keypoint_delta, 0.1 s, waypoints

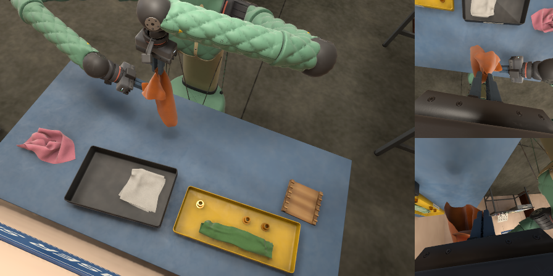R -158 864 649, 80 60 4, -6 0 100, 2. L -97 654 567, -4 100 1, -91 -4 41, 11. Base. Camera 1089, 8 89 45, 100 -9 0

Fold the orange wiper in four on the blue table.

R485463505480523498482523489 L525528488494498499488500515 B500499500
